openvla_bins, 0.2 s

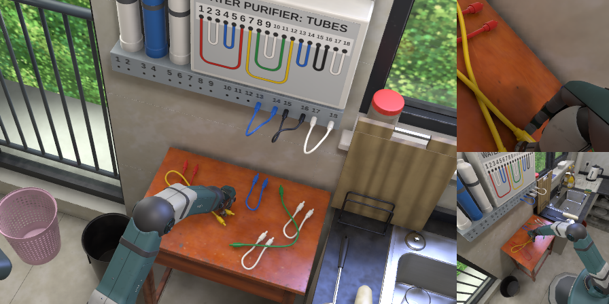R -7 193 1947, 5 67 74, 40 -69 60, 4, tips 16 33 124, 16 61 126, 6 43 74. Base. Camera 1649, 4 -63 -78

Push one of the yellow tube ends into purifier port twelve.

128 128 128 128 128 128 0 128 128 128 128 127 128 128 128 128 128 128 128
